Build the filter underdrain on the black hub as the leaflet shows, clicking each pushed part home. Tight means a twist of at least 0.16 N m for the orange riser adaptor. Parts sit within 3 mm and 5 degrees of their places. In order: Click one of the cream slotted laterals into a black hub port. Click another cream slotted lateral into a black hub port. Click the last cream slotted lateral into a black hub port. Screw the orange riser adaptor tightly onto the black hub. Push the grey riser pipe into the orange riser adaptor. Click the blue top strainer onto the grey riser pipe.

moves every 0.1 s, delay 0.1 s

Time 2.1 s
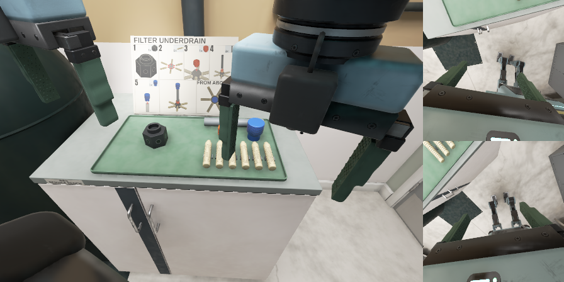C539 R516539288499600501588501453110e582498249 L455532307500600500588500453110e382489282 E528540

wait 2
L499500501500499500500
L497500502500497499500
L494499503500494498500
L492499505500492497500
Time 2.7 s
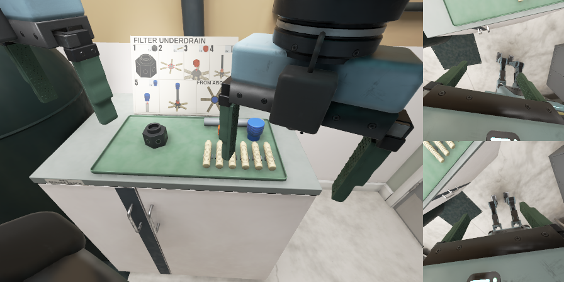C539 R516539288499600501588501453110e582498249 L454531308501600500590499456110e382490282 E528540

L490500506500491496500e489509495
L488500507499489495500e487511494
L487500508499487495500e486513495
L486501509499486494500e485516496
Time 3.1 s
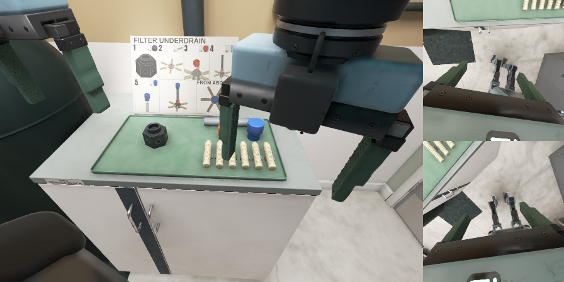C539 R516539288499600501588501453110e582498249 L449531311508600499595492471110e377494281 E528540

L485503510498485493500e484519496
L484504510497484493500e484522497
L485506511496483493500e485524498
L486508511495482492500e486526500
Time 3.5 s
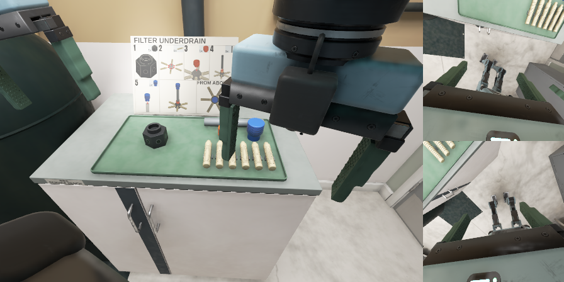C539 R516540288499600501588501453110e582498249 L442533315519598499598481495110e370503279 E528540

L487509511494482492500e486528501
L489511511493483492500e488531504
L492514511492483492500e490534507
L495516511491484493500e493533509
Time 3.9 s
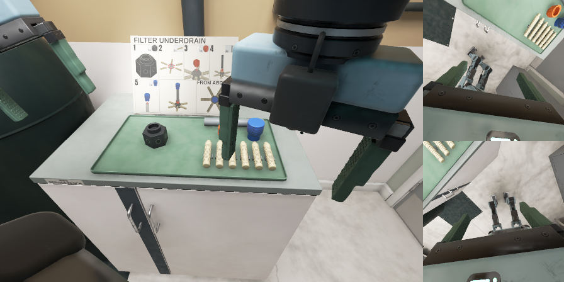C539 R516539288499600501588501453110e582498249 L437537320532595496592470523110e364515280 E528540

L500516511490485493500e497531512
L505517511490486494500e500531515
L509517511489487495500e503531518
L514517511489488496500e507529522
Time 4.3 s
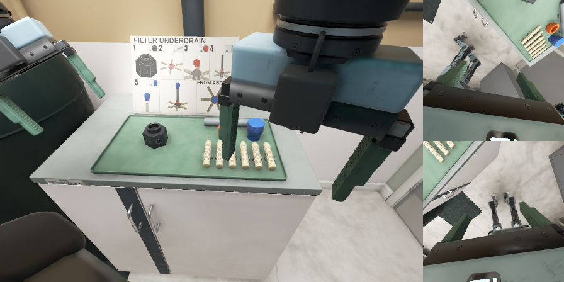C539 R516539288499600501588501453110e582498249 L438545325543590490581467549110e362530285 E528540

L519516510489489497500e512526524
Re500500500 L523515510488490499500e516523527
L527515510488490501500e520519530
L532514510488489503500e524514531
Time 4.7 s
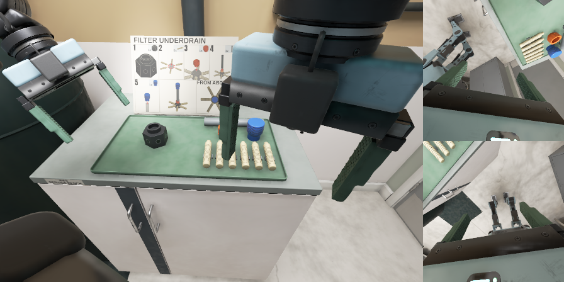C539 R516539288500600501588501453110e582498249 L447552329548586482570475567110e367542296 E528540

L534515509488489505500e526510530
L536513508490489507500e528505529
L536512507491488509500e529501527
L536511506492488510500e530497525
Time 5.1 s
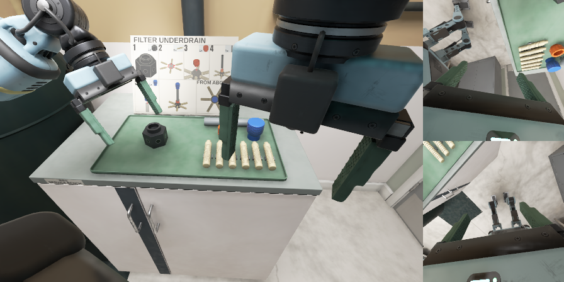C539 R516539288500600501588501453110e582498249 L462558333544586475559494581110e379547309 E528540

L535510505494488511500e532493524
L534509503497489512500e531490521
L532508503499489512500e530487518
L529506503500488512500e529484515
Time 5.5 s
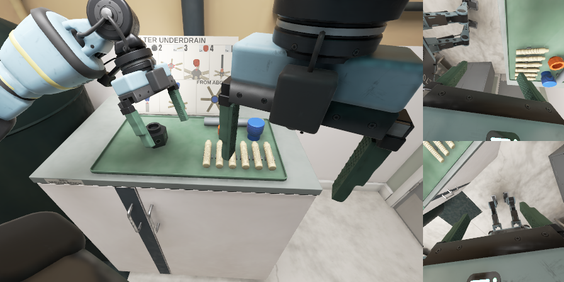C539 R516539288500600501588501453110e582499249 L478562335532591474543510590110e393544320 E528540

L525505502501488512500e529484513
L522504502503489512500e526482510
L520504503504489511500e524481508
Re500500500 L517502504505489510500e523480505
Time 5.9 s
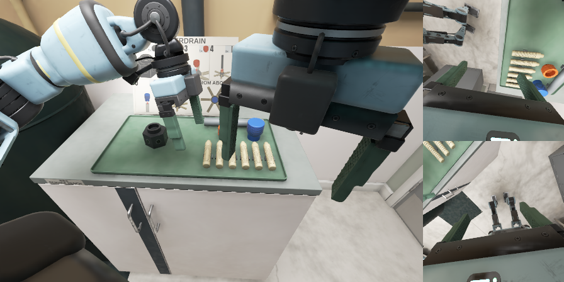C539 R516540288500600501588501453110e582498249 L489565336519596481524514596110e406537326 E528540

L514502504506490509500e521483504
L512501504506491508500e518483502
L509500504506492507500e516484501
L507499504505493506500e513486500
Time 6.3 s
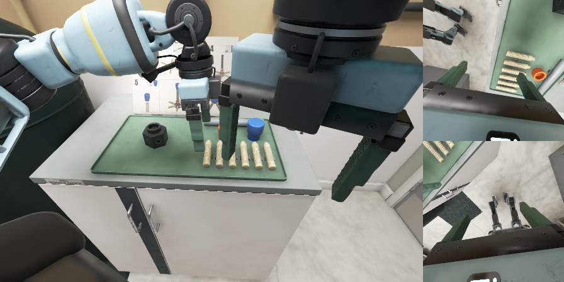C539 R516539288499600501588501453110e582498249 L495565338507599492508508599110e416528328 E528540

L506499503505494504500e512489500
L504500503504495503500e508490499
L503500502503497503500
L502500501502498502500
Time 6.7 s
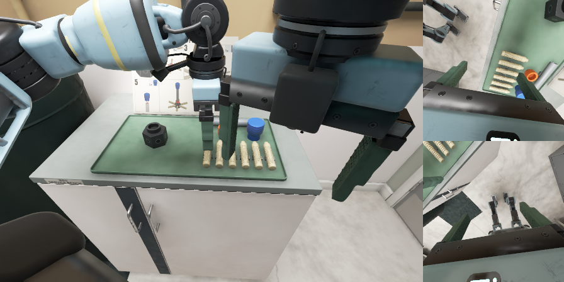C539 R516539288499600501588501453110e582498249 L497565339501600499499501600110e421523328 E528540

hold
hold
hold
Re501504503
Re501511508
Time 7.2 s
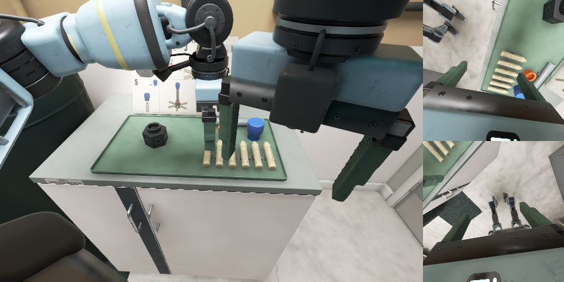C539 R516539288499600501588501453110e582498249 L497565339500600500498500600110e422522328 E528540

Re501515510
Re501513508
hold
L500499500
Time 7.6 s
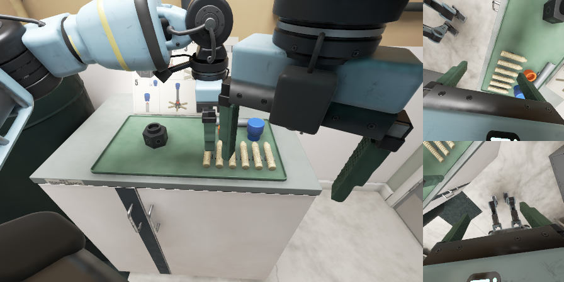C539 R516540288499600501588501453110e583504253 L497566339500600500498500600110e422522328 E528540

hold
hold
hold
B501501501
B504505508
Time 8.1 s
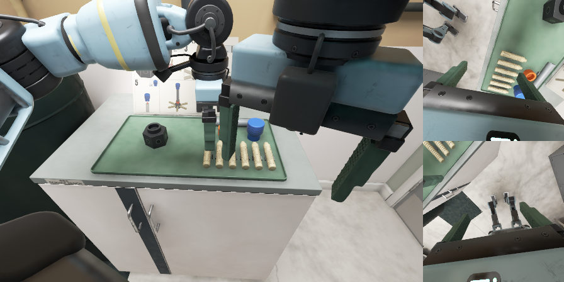C539 R516540288499600501588501453110e583504253 L497565339500600500498500600110e422522328 E528540

B508511519
B513517531
B518524542
B522529550
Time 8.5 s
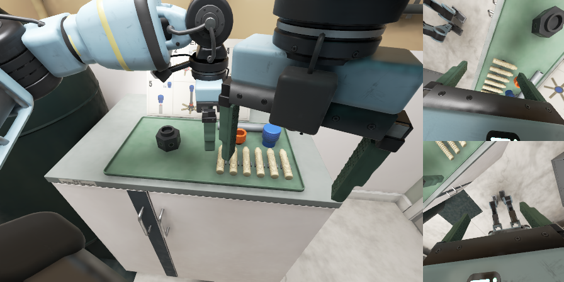C539 R516540288499600501588501453110e584504250 L497565340500600500498500600110e425522327 E528540

B524532556
B525534559
B525535560
B524534558
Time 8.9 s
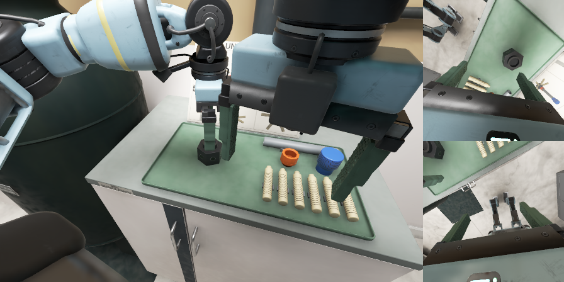C539 R516540288499600501588501453110e585504248 L497565339500600500498500600110e426522327 E528540

B523531554
B520527547
B516522539
B512516528
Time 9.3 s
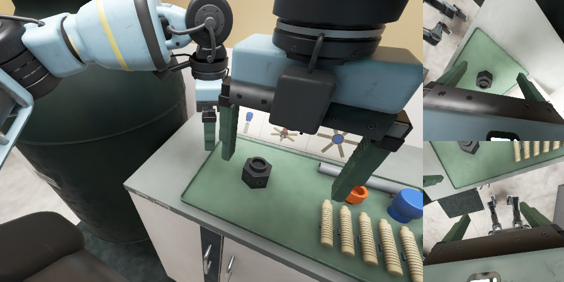C540 R516540288500600500588501453110e584504249 L498566339500600500498500600110e425522327 E528540

B507509517
hold
hold
hold
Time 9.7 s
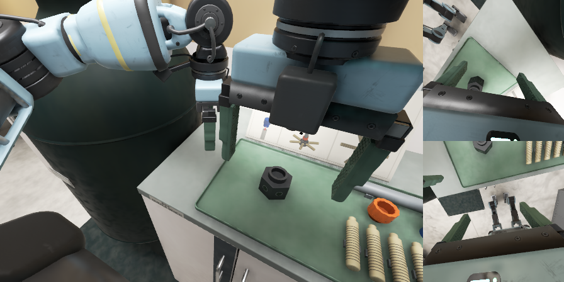C540 R516540288500600501588501453110e583504253 L498565339500600500498500600110e422522327 E528540

hold
hold
E496500
E476498
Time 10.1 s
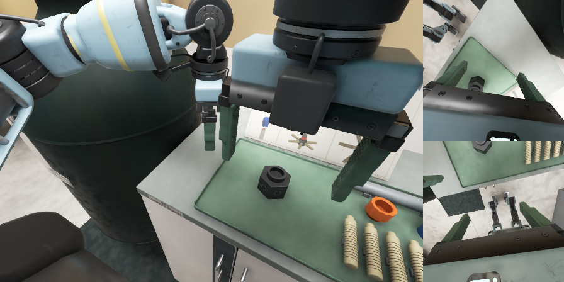C539 R516540288499600501588501453110e583504253 L497565339500600500498500600110e422522327 E528540

E445495
E414492
E396490
E398491
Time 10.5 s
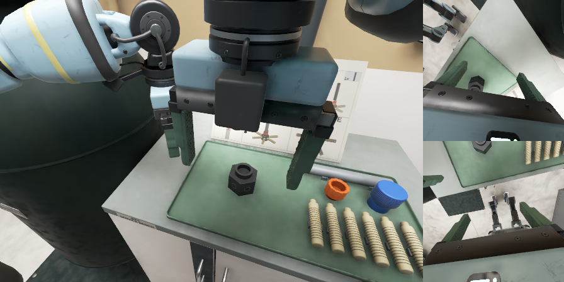C538 R501540290499600501597501476110e575505273 L471566336500600500473500596110e401522306 E514538

E421493
hold
hold
hold
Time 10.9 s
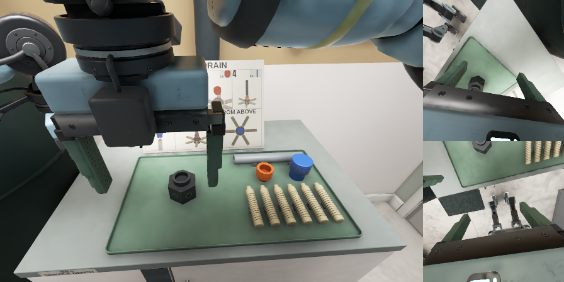C536 R482541288499600500600501508110e557505295 L438566321500600500444500583110e382523270 E495537

hold
hold
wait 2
R504504503501500500460 L507501503500500500476
R509508506502500500460 L515503506
